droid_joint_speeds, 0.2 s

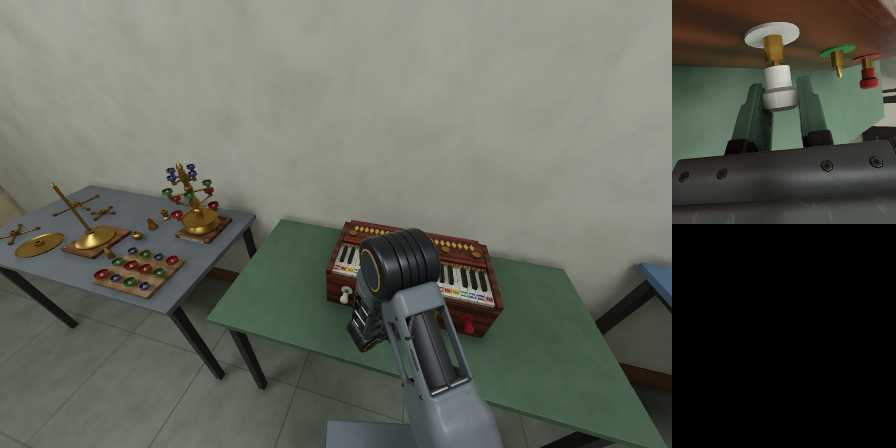R joints -21 46 129 -102 61 112, 454 -22 90, 52 -72 -46, -14 -60 78, 25. Torso joints 472. Base. Camera 26 171 792, 78 4 -62, 5 -100 0

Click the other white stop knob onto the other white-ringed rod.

[0.03, 0.00, -0.04, -0.01, -0.01, -0.05, 1.00, 0.000, 0.000, 0.000, 0.00]
